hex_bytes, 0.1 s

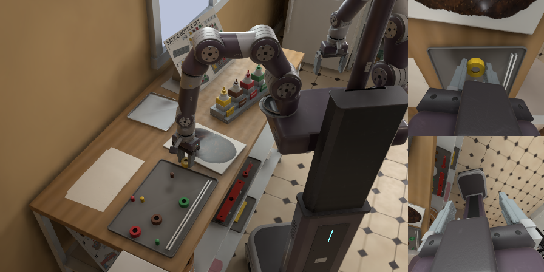R 516 903 1374, 0 100 0, 99 0 12, 94. L -62 1090 1032, -1 100 -2, 80 0 -60, 37. Base. Camera 1165, 0 68 73, 100 0 0

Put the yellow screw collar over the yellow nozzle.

8068018028008008000008C77F67897FC8085E1FFF800800800
